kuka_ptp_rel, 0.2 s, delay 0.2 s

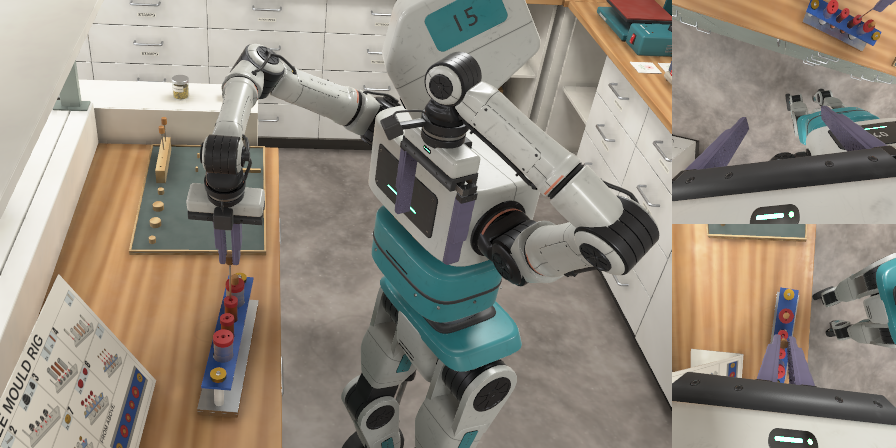R joints 119 12 -107 77 -61 98 0, 464 -82 245, -10 -16 -98, -86 51 0, 13. L joints 161 47 -104 104 -32 114 -115, 252 215 455, 0 0 -100, 0 -100 0, 128. Torso joints 398. Base. Camera 870 970 1169, -41 -69 -60, -88 47 7

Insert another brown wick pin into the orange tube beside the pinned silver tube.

R: PTP_REL {A1 -0.08, A2 0.01, A3 -0.04, A4 0.11, A5 -0.06, A6 -0.12, A7 0.08}
R: GRIP(0.0)
